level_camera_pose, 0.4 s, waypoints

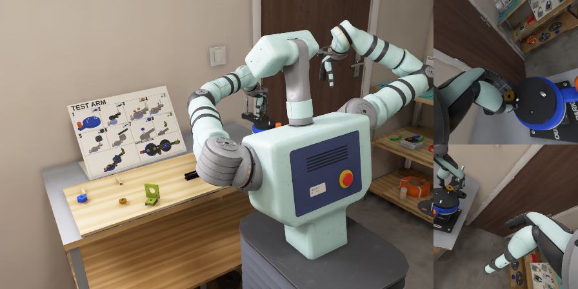R 381 369 1339, 0 100 0, -8 0 100, 81, tips 12 -10 103, 18 89 104, 3 89 105. L 153 516 1439, 1 100 -1, -50 0 -86, 21, tips 13 -22 105, 20 -55 106, 6 -55 105. Base. Camera 692, -2 41 91, 100 5 0
R595592585500600500492500600081t500500500i500500500m500500500 L538629610501600499450500414021t500500500i500500500m500500500 B500500500

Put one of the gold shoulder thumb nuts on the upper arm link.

Rm500500501 L538630610501600499450499414018t500499500i500501500 B500499500
